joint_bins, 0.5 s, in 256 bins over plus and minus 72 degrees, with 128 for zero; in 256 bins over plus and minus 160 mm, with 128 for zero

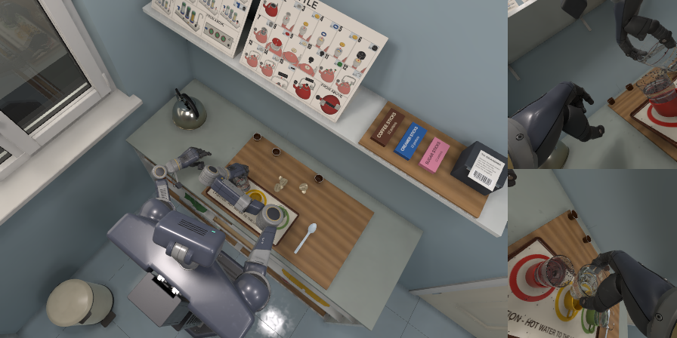R joints -26 78 -77 67 28 -112 69, 465 135 980, 9 -39 -92, 100 3 8, 60, tips 15 10 125, 24 85 125, 6 84 125, -10 43 56, -22 42 51. L joints 87 6 -36 107 79 -74 -64, 456 343 952, 66 -24 -71, -66 24 -71, 32, tips 15 -14 125, 15 -79 126, 6 -44 74, -10 -40 66, -22 -39 60. Torso joints 567. Base. Camera -5 -210 2347, 37 22 -91, 60 -80 5

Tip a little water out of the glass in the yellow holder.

142 121 134 148 126 133 137 119 128 128 128 128 128 128 128 128 128 128 128 128 128 128 128 128 128 128 128 128 128 128 85 128 128 128 128 128 128 128 128 128 128 128 128 128 128 128 128 128 128 128
